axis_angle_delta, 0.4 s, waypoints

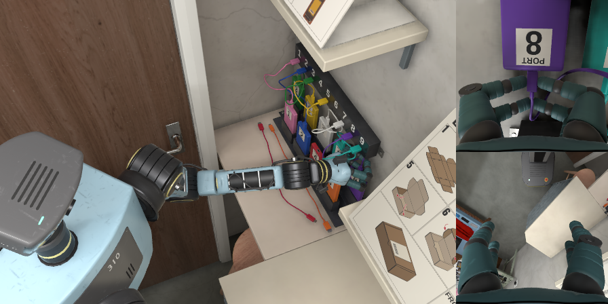R 330 -82 565, 0 0 -100, 0 100 0, 112, tips 19 -66 131, 19 66 131, -19 66 131, -19 -66 131. L 434 639 226, 66 70 -27, -73 68 -2, 10, tips 19 13 107, 19 -13 108, -19 -7 107, -19 7 107. Base. Camera 502 -124 1240, -34 50 -80, 87 49 -6

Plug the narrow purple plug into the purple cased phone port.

right position: 0.0 0.0 0.0; rotation: -0.84 0.53 0.07 0.1
left position: -0.3 -0.3 0.1; rotation: 0.51 -0.85 0.12 0.9; gripper: 3.4; thumb: 0.0 1.2 0.2; index: 0.0 -1.3 0.1; middle: 0.0 -1.7 0.2; ring: 0.0 1.8 0.2
base: 0.0 0.0 0.0
